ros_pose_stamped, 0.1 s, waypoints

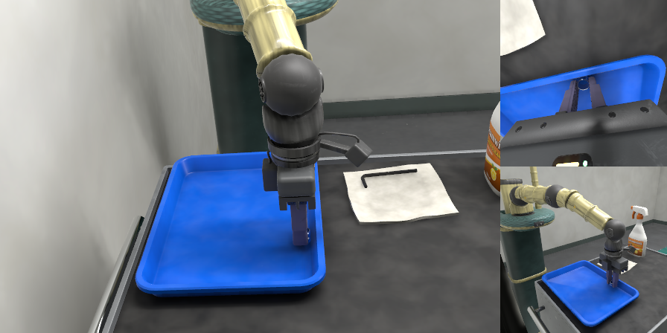R 738 103 982, 0 0 -100, 100 -1 0, 21. Camera 1411 117 1482, -86 -10 -50, -6 99 -9
pose: {position: {x: 0.7378, y: 0.1029, z: 0.9817}, orientation: {x: -0.709, y: -0.705, z: 0.001, w: 0.002}}
gripper: {position: 0.0210}

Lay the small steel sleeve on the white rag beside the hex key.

pose: {position: {x: 0.7168, y: 0.1214, z: 1.0317}, orientation: {x: -0.710, y: -0.704, z: 0.004, w: 0.000}}
gripper: {position: 0.0002}
